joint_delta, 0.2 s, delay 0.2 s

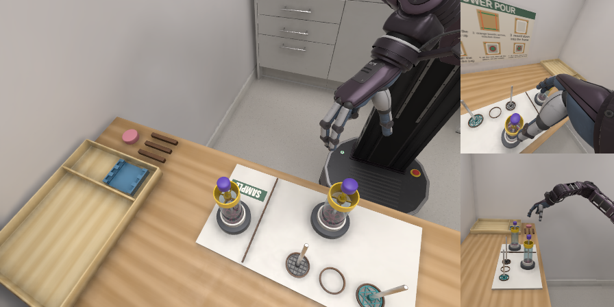R joints 134 44 -122 96 -101 73 -68, 588 -229 322, 33 25 -91, 59 -80 -1, 81, tips 13 -9 104, 20 87 104, 6 87 105, -8 34 55, -18 33 49. Torso joints 668. Base. Camera 896 -268 677, -46 -34 -82, -43 89 -12

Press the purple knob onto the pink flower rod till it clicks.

R503501501500503504496500t500500500i500500500m500500500r500500500l500500500 B500500500
